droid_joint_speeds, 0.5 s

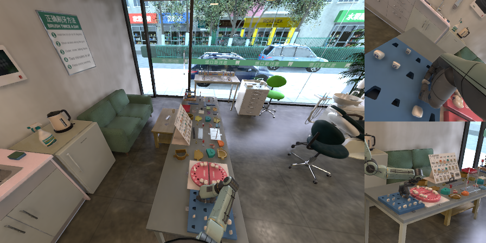R joints 29 16 72 34 -102 -110, 499 -114 -1, 0 0 -100, 10 99 0, 3, tips 22 39 128, 24 69 130, 8 53 88, -13 48 78. Torso joints 819. Base. Head 5 36. Camera 117 7 939, 81 7 -59, 8 -100 0

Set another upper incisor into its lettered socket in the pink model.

[0.01, -0.04, 0.27, 0.08, -0.05, 0.33, 1.00, 0.002, 0.005, 0.000, 0.002, -0.010, -0.002, 0.000, 0.001, -0.011, 0.000, 0.002, -0.009, 0.000, 0.000, 0.000, 0.000, 0.00, 0.00]
